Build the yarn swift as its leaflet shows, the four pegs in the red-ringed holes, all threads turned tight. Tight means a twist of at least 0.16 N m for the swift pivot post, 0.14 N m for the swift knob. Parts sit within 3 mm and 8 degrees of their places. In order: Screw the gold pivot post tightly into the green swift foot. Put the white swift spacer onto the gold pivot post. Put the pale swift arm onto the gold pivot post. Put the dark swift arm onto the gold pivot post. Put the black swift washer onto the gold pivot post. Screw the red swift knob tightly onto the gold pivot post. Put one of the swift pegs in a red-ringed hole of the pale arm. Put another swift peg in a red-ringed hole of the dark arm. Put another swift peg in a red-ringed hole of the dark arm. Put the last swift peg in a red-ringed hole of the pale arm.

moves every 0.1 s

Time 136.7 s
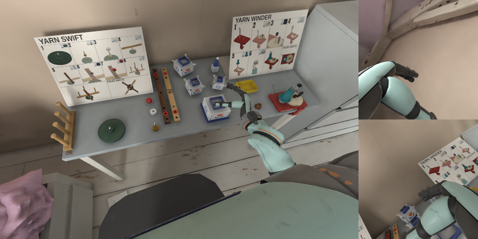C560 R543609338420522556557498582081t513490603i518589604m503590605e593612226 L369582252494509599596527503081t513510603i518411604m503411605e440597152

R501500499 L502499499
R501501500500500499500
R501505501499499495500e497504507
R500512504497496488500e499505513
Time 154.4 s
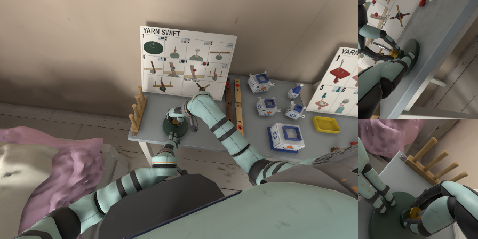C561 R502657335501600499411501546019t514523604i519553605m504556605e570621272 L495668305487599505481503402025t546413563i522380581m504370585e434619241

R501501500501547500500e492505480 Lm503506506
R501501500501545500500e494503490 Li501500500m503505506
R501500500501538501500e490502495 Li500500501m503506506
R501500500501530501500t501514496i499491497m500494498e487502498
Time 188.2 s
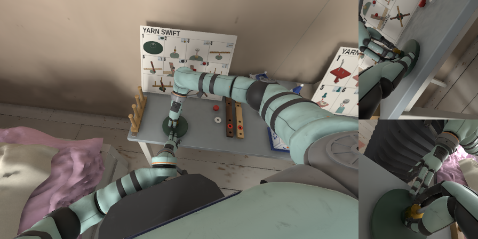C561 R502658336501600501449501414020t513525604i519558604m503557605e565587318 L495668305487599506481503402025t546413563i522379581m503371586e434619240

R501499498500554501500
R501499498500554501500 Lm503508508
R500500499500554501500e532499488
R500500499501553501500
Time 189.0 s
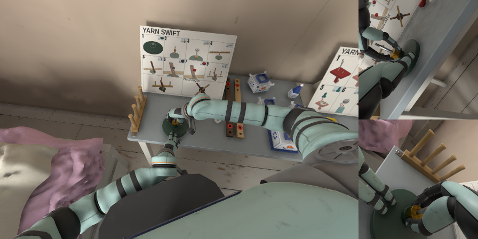C561 R502658335501600499417501556020t512524604i518557604m503557605e591596302 L495668305487599505481503402025t546413563i522380581m504371586e434619240

R499499501502553501500
R500499501502544500500
R500499501501532500500t502515496i499494499m501497499
R501499501501517500500t501505499i500498500m500499500
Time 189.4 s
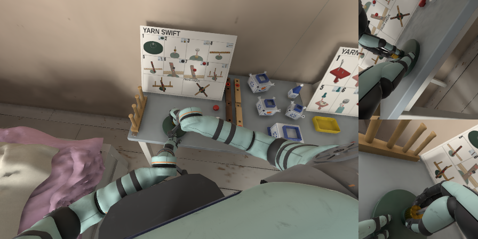C561 R502658336499600500462500592021t512523604i518557605m503557605e582613285 L495668305487599505481503402025t546413563i522380581m504371586e434619241

R501500501501504499500t500499500i500501500m500501500
Ri500501500m500501500 Lm502509508
Rt500499500i500502500m500502500
Rt500499500i500503500m500503500
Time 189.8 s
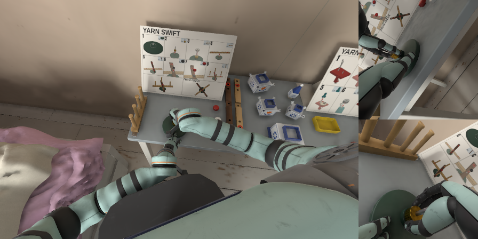C561 R501658336500600500463500593025t512521605i519558605m503559605e581614284 L495668305487599505481503402025t546413563i522380581m504371585e434619241

Rt500494500i500506500m500506500
Rt501493499m500504500 Lm502510509
Ri499503501m500503500
Rt501498500
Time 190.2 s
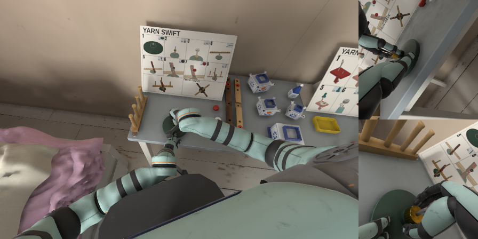C561 R502658336500600500463500593038t512514604i518564605m503564605e581614284 L495668305487599505481503402024t546413563i522380581m504372585e434619240

hold
Lm502509509
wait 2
R502500499500489500500
R502500499500475500500 Lm502510510
R502499500499461500500
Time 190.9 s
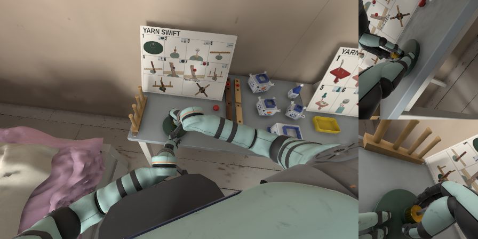C561 R502658336501600501451500587037t513514604i518564606m503564605e585610288 L496668305487599505481503402025t546413563i522379581m504371585e434619241

R502499499499450500500
R503499499499446501500 Lm502509510
R504499501498447501500
R504498504498449500500e481462540 Lm502509509
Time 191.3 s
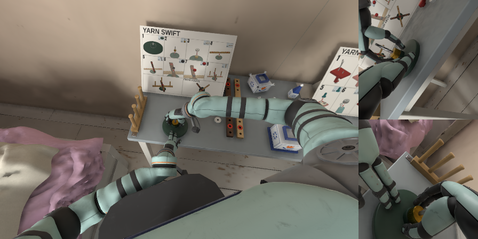C561 R502659335501600501405501530037t513514604i518564606m503564605e591589308 L495668305487599506481503402025t546413563i522380581m503371586e434619240

R503497505499449500500 Lm502509509
R501497502499447501500 Lm502510509
R500497500498446502500 Lm502508508
R499498499498446501500
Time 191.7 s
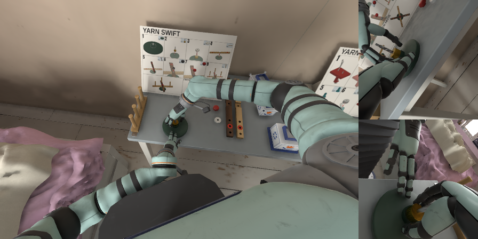C561 R503659336501600501412502453037t513514604i518564606m503564605e579586316 L495668305487599506481503402025t546413563i522379581m503372586e434619240

R499498500499446500500
R500498500500446500500
R501498499500445500500
R500498499500445499500
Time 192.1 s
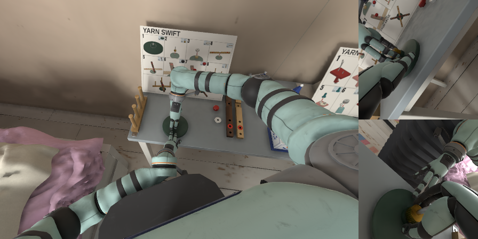C561 R503658336499600500485500401037t513514604i518564606m503564605e558585320 L495668305487599506481503402025t546413563i522380581m504371586e434619240

R500499500500447499500t500503500i500498500m500498500
R500498500500456499500t500505499i500496499
R501498499500468499500t500502500i500498500 Lm502508508
R502499499501482500500m500499500
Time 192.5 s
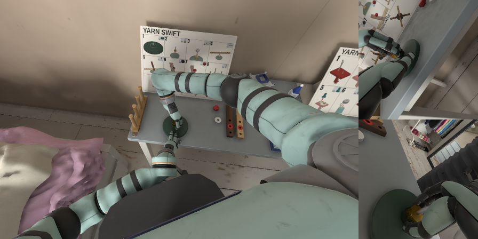C561 R502658337500600499549499413032t513518604i518561605m503562605e545584320 L496668305487599506481503402025t546413563i522380581m504371586e435619240

R501499499501494500500
Re487497499
Rt500502500i500497500m500498500
Rt500505500i500494500m500495500
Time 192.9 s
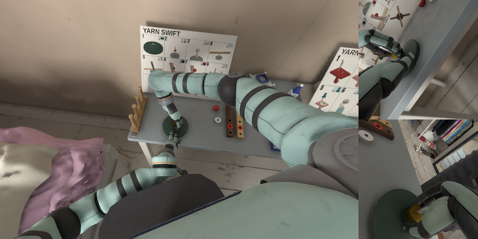C561 R502658337500600500554500416032t513517604i518562606m503562605e544584320 L496668305487599506481503402025t546413563i522379581m504371586e434619240

Ri500494500m500495500
Rt500504500i500499500m500495500
Rt500504500m500501500
Rt500504500
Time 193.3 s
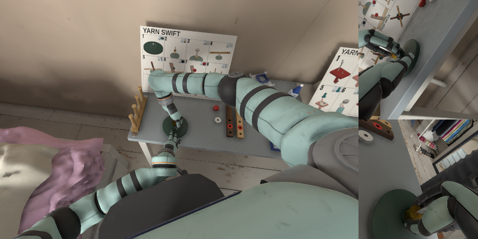C561 R502658337500600500553500415024t513522605i518559606m503559606e544584320 L496668305487599505481503402025t546413563i522380581m504371586e434619240

Rt500502499i500495499m500497499
R502499499t500508498i500490498m500493499
R502499499500501500500t501512496i500487497m500492498 Lm503509508
R502499499500510500500t501515495i499487496
R502499499500522500500t501516495i499487496m501493497
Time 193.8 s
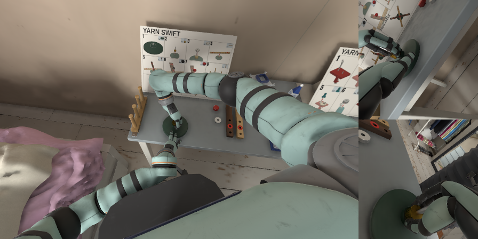C561 R502658337500600500548500412021t513524604i518557606m503557605e545584320 L496668305487599505481503402025t546413563i522380581m504371585e434619240

R502499499500535501500t502518494i499486495m501492497
R502499499500546501500 Lm502510509
R502499499500550500500
R502499499500551500500e536503498 Lm502510509
